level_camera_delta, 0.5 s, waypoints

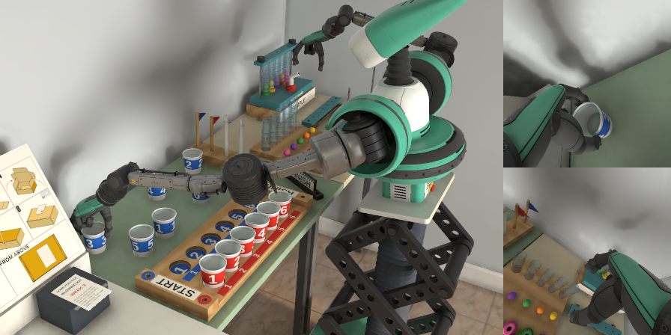R 216 690 2004, -5 100 3, -87 -6 50, 82, tips 15 -1 124, 24 95 125, 6 95 126, -10 41 66, -22 39 60. L -411 939 1314, -1 100 -1, 97 1 -25, 55, tips 15 -11 124, 24 -81 125, 6 -82 125, -10 -40 62, -21 -39 56. Base. Camera 998, 1 49 87, 100 -2 0

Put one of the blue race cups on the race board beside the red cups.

R500500500500500500501t500500500i500500501m500500500r500500500l500500500 L500486500500501499482t501489499i499506500m500508499r500500496l500499496 B500500500
